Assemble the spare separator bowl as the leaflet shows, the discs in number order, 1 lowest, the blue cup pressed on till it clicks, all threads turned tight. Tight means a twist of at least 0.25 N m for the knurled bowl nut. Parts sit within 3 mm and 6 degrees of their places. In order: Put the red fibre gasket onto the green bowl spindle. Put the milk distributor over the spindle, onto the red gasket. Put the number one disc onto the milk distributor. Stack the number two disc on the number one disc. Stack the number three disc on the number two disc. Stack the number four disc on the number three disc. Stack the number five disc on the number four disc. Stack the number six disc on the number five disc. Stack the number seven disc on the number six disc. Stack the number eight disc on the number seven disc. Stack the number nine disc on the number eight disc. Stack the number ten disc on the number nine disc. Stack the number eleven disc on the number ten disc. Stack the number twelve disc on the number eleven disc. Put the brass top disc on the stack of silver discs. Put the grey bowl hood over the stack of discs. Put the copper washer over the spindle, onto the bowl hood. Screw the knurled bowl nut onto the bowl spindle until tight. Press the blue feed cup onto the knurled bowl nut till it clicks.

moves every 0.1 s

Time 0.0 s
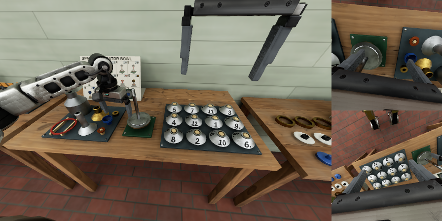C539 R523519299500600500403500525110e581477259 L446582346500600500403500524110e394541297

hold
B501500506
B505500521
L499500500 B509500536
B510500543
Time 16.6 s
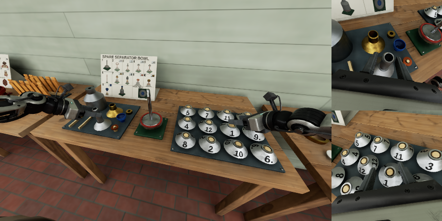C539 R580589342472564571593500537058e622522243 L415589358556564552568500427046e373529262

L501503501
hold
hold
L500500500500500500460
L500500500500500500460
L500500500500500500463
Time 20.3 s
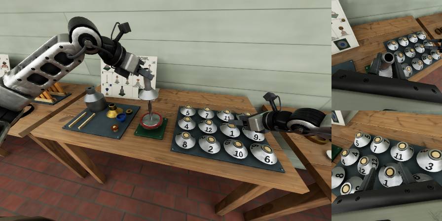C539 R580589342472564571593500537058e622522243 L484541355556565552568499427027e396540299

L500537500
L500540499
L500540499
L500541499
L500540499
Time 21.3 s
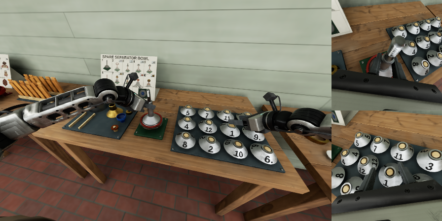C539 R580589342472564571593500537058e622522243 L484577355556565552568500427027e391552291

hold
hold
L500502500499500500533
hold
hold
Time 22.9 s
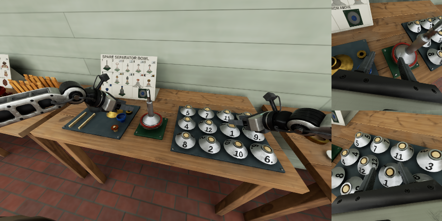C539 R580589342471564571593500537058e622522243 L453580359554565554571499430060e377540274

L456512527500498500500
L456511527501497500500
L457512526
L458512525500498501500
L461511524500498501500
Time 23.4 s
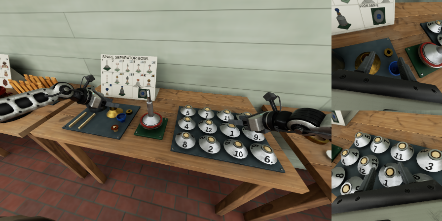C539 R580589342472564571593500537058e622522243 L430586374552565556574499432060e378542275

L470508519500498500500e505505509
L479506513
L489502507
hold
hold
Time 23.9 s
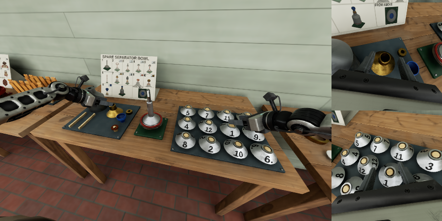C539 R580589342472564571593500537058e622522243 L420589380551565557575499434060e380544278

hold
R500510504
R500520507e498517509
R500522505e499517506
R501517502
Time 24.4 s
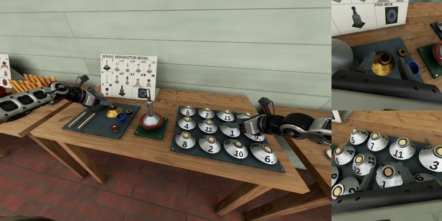C539 R580596344471565571593500537058e621526246 L420588380551565557575499434060e380544278

R500508501
hold
hold
hold
R500500500500500500460
R500500500500500500460
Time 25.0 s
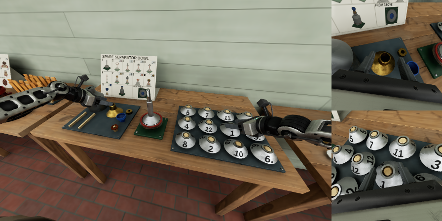C539 R580597344472564571593500537043e621528246 L420588380551565557575499434060e380544278

R500500500500500500460
R500500500500500500490
R500493500500500500490
R500482500500500500490e503497493
R495471501
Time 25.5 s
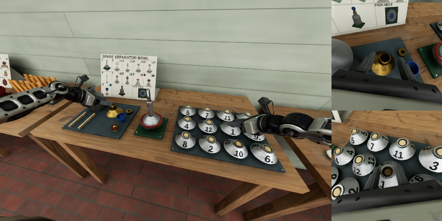C539 R580594344472564571593500537038e622527245 L420588380551565557575499434060e380544278

R487465501
R474464503
R461469504
R453473505e489490521
R451474506e485487525
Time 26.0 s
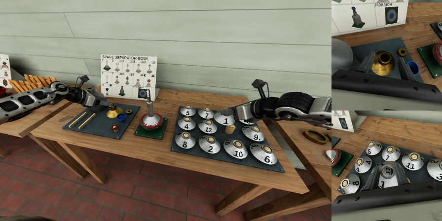C539 R565577346472565571593500537038e619522249 L420589380551565557575499434060e380544278

R451473505e483487526
R451474505e481487526
R452474505e478486527
R452474505e475486527
R452473505e472484526
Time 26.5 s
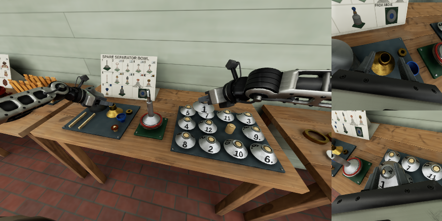C539 R538563349472565571593500537038e608515264 L420588380551565557575499434060e380544278

R452474505e469483525
R452474505e466482523
R452474505e464483521
R451474505e462485519
R451474505e460485517
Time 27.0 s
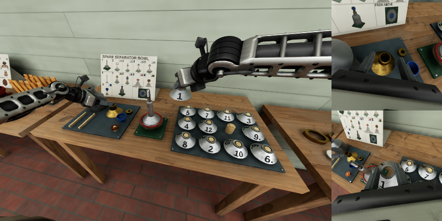C539 R515550352472565571593500537038e589506276 L420588380551565557575499434060e380544278

R451478505e457487516
R449484505
R449495505
R452506505
R465515504
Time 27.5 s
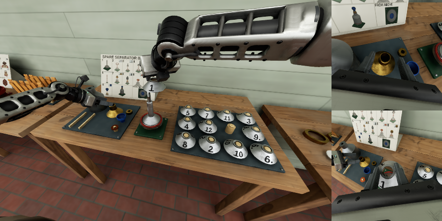C539 R488542355472565571593500537038e566503285 L420589380551565557575499434060e380544278

R483521502
R496518500
R500509499
hold
hold
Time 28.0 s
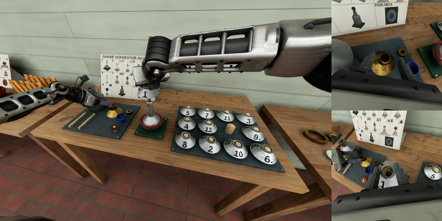C539 R481550355471564571593500537038e561506286 L420588380551565557575499434060e380544278

R501510500
R501522499e499506502
R500531499
R500533499
R500528499
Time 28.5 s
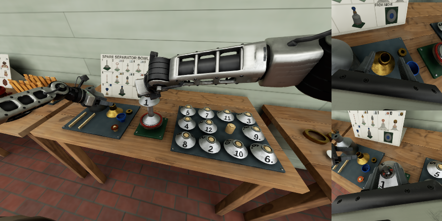C539 R481561355472565571593500537038e561511288 L420588380551565557575499434060e380544278

R500521500
R500517500
R500518500
R500525500
R500532500e495517504
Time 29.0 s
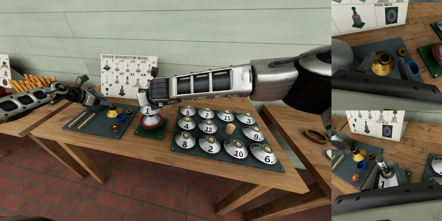C539 R481573355472565571593500537038e561518290 L420588380551565557575499434060e380544278

R500533500
R500529500
R500522499
R500515499
R500507500
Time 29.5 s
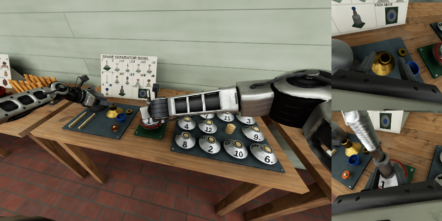C539 R481586355472565571593500537038e559526291 L420589380551565557575499434060e380544278

hold
hold
hold
R500500500500500500520
hold
hold
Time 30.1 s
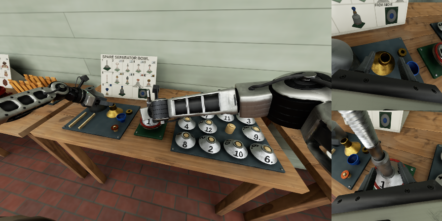C539 R481587355472565571593500537058e559527291 L420589380551565557575499434060e380544278

hold
R502498494
R507494484
R514491474e518488497
R523491466e528485494
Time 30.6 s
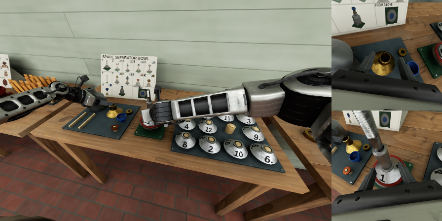C539 R483586350472564571593500537058e564524290 L420589380551565557575499434060e380544278

R534494467e536489491
R544500475e542496488
R550505483e546499484
R552507485e549500479
R552506485e548500475
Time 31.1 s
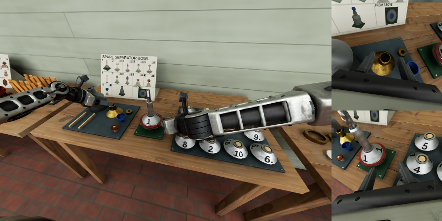C539 R507585335471564571593500537058e587521282 L420588380551565557575499434060e380544278

R552506485e546500471
R552506485e544500467
R552506485e544509461
R550506485e546518454
R549507485e540519451
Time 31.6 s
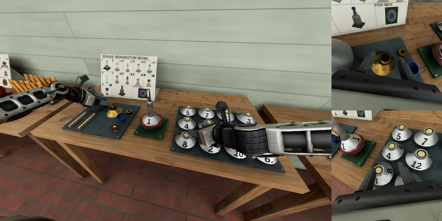C539 R534588326471564571593500538058e612525262 L420588380551565557575499434060e380544278

R543505488500501500500e530516455
R532503491e521510464
R519502495
R508502498
hold
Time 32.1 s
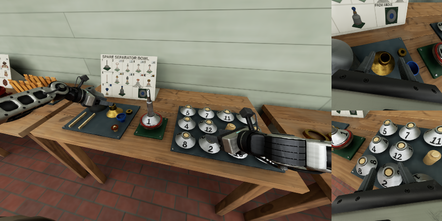C539 R549590322472564571593500537058e621530246 L420588380551565557575499434060e380544278

R500500500
hold
R499504501
R498513504
R497518505
R498517503
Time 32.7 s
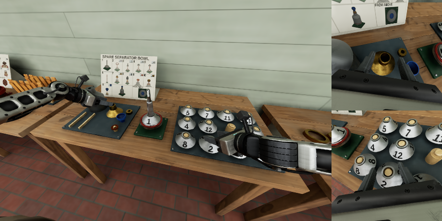C539 R548594323472565571593500537058e620533248 L420588380551565557575499434060e380544278

R499511501
R500505500
hold
hold
R500500500500500500460
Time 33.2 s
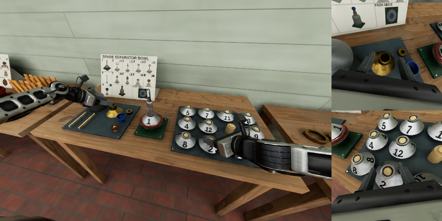C539 R548597323472564571593500537058e620535249 L420588380551565557575499434060e380544278

R500500500500500500460
R500500500500500500460
hold
R500498500
R500487500
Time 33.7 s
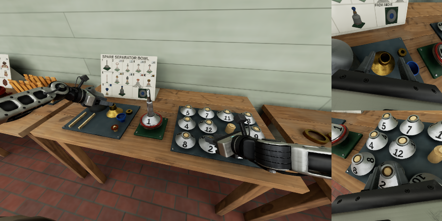C539 R548597323472565571593500537038e620535249 L420588380551565557575499434060e380544278

R499475501
R492465504
R483461508
R472461513e485475525
R464464516e477473533
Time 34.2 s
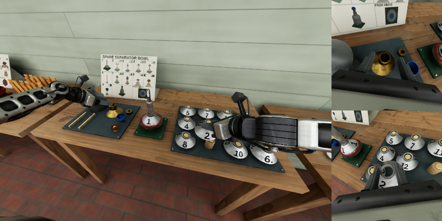C539 R541580327472564571593500537038e617525254 L420588380551565557575499434060e380544278

R461465518
R460465518
R460465518
R460466518e467476525
R460465519e464475522
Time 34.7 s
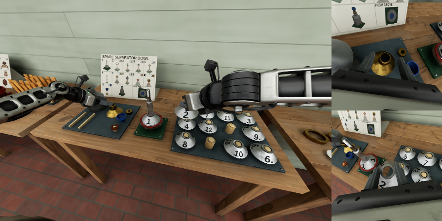C539 R518559338472565571593500537038e601512271 L420588380551565557575500434060e380544278

R460465519e463478519
R459466518e462481517
R459467518e461483515
R456473519e457488515
R454482521e454495515
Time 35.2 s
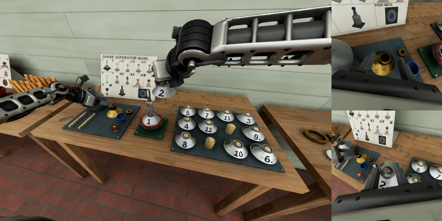C539 R497544347472565571593500537038e579502280 L420588380551565557575500434060e380544278

R455497521e454503515
R460510519e458509513
R475519512
R491521505
R500515501
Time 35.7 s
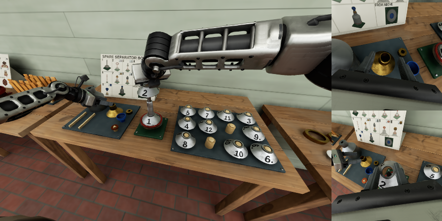C539 R481548355472565571593500537038e562506286 L420588380551565557575499434060e380544278

hold
hold
hold
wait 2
R500510500
R500521499
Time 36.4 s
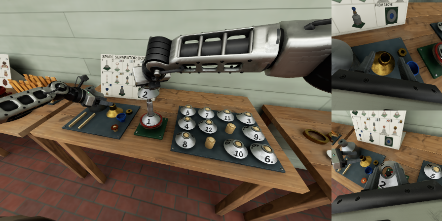C539 R481551355472564571593500537038e562507287 L420588380551565557575499434060e380544278

R500531499
R500533500
R500529500
R500521500
R500517499
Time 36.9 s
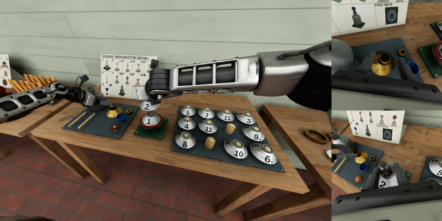C539 R481566355472564571593500537038e562515289 L420588380551565557575499434060e380544278

R500516500e497506502
R500523500
R500530500
R500531500
R500528500
